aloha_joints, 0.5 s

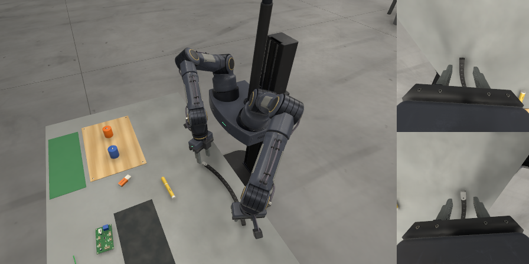R joints -34 75 32 64 -41 64 -40, 395 257 52, -6 13 -99, -92 -39 0, 50. L joints 56 42 14 61 -18 77 -152, 386 594 52, -9 -23 -97, 93 -36 0, 50. Torso joints 527. Base. Camera 727 967 930, -29 -68 -68, -91 41 -1
[0.981, 0.725, 0.237, 1.063, -0.314, 1.351, -2.659, 0.45, -0.602, 1.300, 0.552, 1.119, -0.718, 1.124, -0.703, 0.46, 0.527, 0.000, 0.000, 0.000]

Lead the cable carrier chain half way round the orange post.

[1.004, 0.755, 0.232, 1.095, -0.304, 1.277, -2.643, 0.45, -0.605, 1.342, 0.524, 1.128, -0.735, 1.074, -0.684, 0.46, 0.527, 0.000, 0.000, 0.000]
